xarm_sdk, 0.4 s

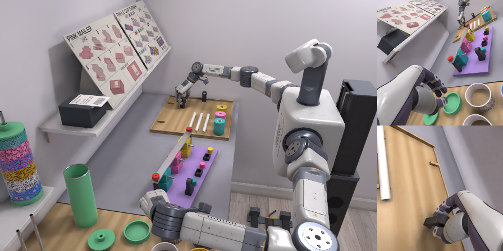R 628 -593 49, 12 -13 -98, 71 70 0, 15, tips 15 30 125, 24 59 126, 6 60 126, -10 40 66, -21 39 60. L 489 424 172, 17 -29 -94, -47 81 -34, 5, tips 15 -37 124, 24 -57 125, 6 -56 126, -10 -40 66, -22 -39 60. Base. Camera 290 1060 861, 15 -85 -50, -98 -18 1
right.set_servo_cartesian([628.0, -592.6, 49.2, -179.8, 10.2, 134.7])
right.set_gripper_position(130)
right.move_thumb(14.9, 29.5, 124.7)
right.move_index(23.8, 58.7, 125.8)
right.move_middle(6.3, 59.8, 125.6)
right.move_ring(-9.9, 40.1, 66.1)
right.move_little(-21.4, 39.0, 59.5)
left.set_servo_cartesian([489.4, 424.3, 172.1, -160.1, 0.1, -150.0])
left.set_gripper_position(41)
left.move_thumb(14.7, -36.8, 124.2)
left.move_index(23.7, -56.7, 125.4)
left.move_middle(6.4, -56.1, 125.7)
left.move_ring(-9.7, -40.5, 66.2)
left.move_little(-21.6, -39.2, 59.9)
base.move(0.0, 0.0, 0.0)

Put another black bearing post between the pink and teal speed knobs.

right.set_servo_cartesian([628.0, -592.9, 59.6, -179.8, 10.2, 134.7])
right.set_gripper_position(3)
right.move_thumb(17.0, 51.2, 117.2)
right.move_index(21.6, 49.3, 122.2)
right.move_middle(6.1, 51.0, 121.2)
right.move_ring(-9.9, 40.1, 60.6)
right.move_little(-20.4, 39.8, 56.0)
left.set_servo_cartesian([489.5, 424.2, 172.2, -160.1, 0.1, -150.0])
left.move_thumb(14.6, -36.8, 124.2)
left.move_index(23.7, -56.8, 125.4)
left.move_middle(5.9, -56.3, 125.5)
left.move_ring(-9.7, -40.8, 66.3)
left.move_little(-21.4, -39.3, 60.0)
base.move(0.0, -0.1, 0.0)
